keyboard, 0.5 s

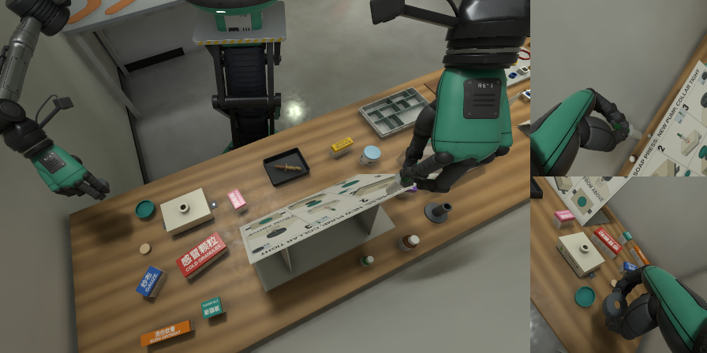R -455 544 263, -1 100 0, 72 1 -69, 34, tips 15 22 124, 23 71 125, 7 72 124, -10 43 56, -22 42 51. L 194 306 166, 0 100 1, 4 -1 100, 0, tips 16 -40 124, 23 -51 125, 6 -59 125, -10 -43 56, -22 -42 51. Base. Camera 1517, -4 89 46, 100 4 0

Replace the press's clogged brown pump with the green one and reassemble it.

R> x15 thumb 0 -1 0 L> a106 f43 w16 e2
